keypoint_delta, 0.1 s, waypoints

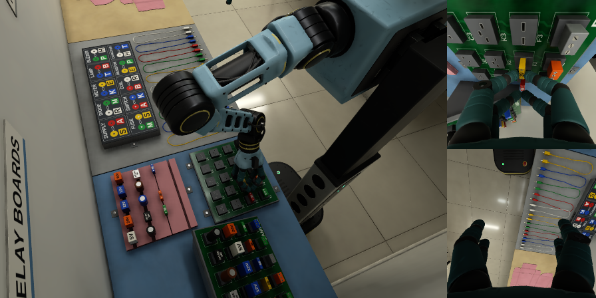R 111 502 894, 0 100 0, -83 0 -55, 112, tips 19 -66 131, 19 66 131, -19 66 131, -19 -66 131. L 158 821 372, 10 87 -48, 94 8 34, 6, tips 18 11 129, 19 -11 131, -19 -7 129, -19 7 129. Base. Camera 1684, 8 85 52, 100 -10 0

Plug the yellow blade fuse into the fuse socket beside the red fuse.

R501500500499501500499500500 L450470507504500503496500500t500501501i500498500m500496501r500504501 B500500500
